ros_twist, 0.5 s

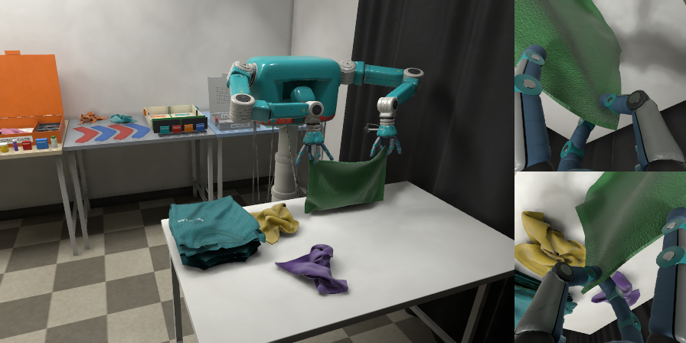R 414 -77 1054, 20 1 -98, 98 1 20, 0, tips 0 -7 120, 85 0 118, 0 6 119, -77 0 121. L 412 289 1053, 19 0 -98, -98 0 -19, 0, tips 0 8 120, 75 0 122, 0 -4 119, -75 0 122. Base. Camera 1690 -830 1615, -86 34 -39, 35 93 3

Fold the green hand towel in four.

right_twist: {linear: {x: 0.059, y: 0.001, z: -0.063}, angular: {x: 0.00, y: -0.07, z: 0.00}}
right_gripper: {position: 0.000}
right_thumb: {thumb_x: 0.000, thumb_y: 0.000, thumb_z: 0.000}
right_index: {index_x: 0.000, index_y: 0.000, index_z: 0.000}
right_middle: {middle_x: 0.000, middle_y: 0.000, middle_z: 0.000}
right_ring: {ring_x: 0.000, ring_y: 0.000, ring_z: 0.000}
left_twist: {linear: {x: 0.058, y: 0.000, z: -0.064}, angular: {x: 0.00, y: -0.07, z: 0.00}}
left_gripper: {position: 0.000}
left_thumb: {thumb_x: 0.000, thumb_y: 0.000, thumb_z: 0.000}
left_index: {index_x: 0.000, index_y: 0.000, index_z: 0.000}
left_middle: {middle_x: 0.000, middle_y: 0.000, middle_z: 0.000}
left_ring: {ring_x: 0.000, ring_y: 0.000, ring_z: 0.000}
cmd_vel: {linear: {x: 0.000, y: 0.000}, angular: {z: 0.000}}
